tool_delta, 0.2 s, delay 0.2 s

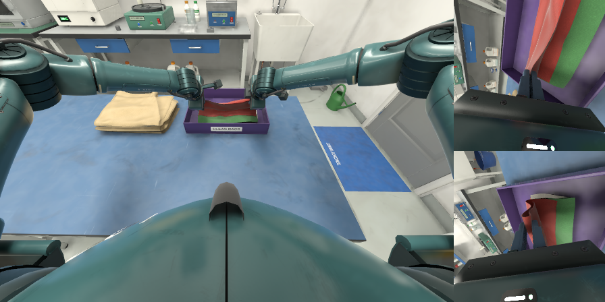R 104 366 567, -5 72 69, 2 69 -72, 13. L -104 367 565, 6 72 69, 0 69 -72, 3. Base. Head 0 52. Camera 467, 0 78 62, 100 0 0

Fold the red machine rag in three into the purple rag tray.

R500528505498500500494 L499528505499500500502 B500500500 E499500
